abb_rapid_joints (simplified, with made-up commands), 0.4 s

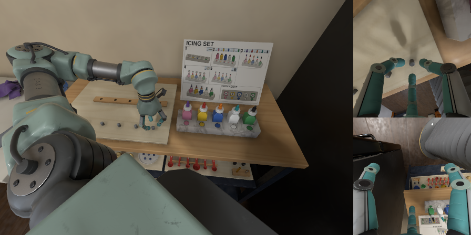R joints 155 48 -138 130 -80 88 123, 335 -253 1122, 0 0 -100, 0 100 0, 142, tips 0 -82 147, 71 41 147, -71 41 147. L joints 110 83 -122 132 -125 95 -35, 314 391 911, 0 0 -100, 57 -82 0, 36, tips 0 26 146, 23 -13 147, -23 -13 146. Torso joints 370. Base. Head 41 49. Camera 83 52 1402, 50 43 -75, 65 -76 0
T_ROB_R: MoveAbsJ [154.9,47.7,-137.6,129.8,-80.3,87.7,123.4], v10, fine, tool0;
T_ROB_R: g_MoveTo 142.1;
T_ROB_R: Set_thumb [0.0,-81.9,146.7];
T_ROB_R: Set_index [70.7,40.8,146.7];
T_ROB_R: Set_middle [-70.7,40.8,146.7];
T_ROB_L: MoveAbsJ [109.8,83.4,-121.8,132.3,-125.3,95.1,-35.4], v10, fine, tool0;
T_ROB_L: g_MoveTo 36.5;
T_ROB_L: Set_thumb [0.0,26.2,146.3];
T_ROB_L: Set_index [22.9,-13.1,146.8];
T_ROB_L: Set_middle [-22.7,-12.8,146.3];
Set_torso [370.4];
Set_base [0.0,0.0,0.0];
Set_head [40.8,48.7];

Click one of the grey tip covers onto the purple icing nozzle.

T_ROB_L: MoveAbsJ [106.1,82.9,-123.1,131.9,-126.9,90.5,-32.7], v60, fine, tool0;
T_ROB_L: g_MoveTo 22.4;
T_ROB_L: Set_thumb [0.0,19.8,146.3];
T_ROB_L: Set_index [15.1,-8.5,146.8];
T_ROB_L: Set_middle [-17.3,-10.0,146.3];
Set_base [0.0,-0.1,0.0];
Set_head [40.7,48.7];
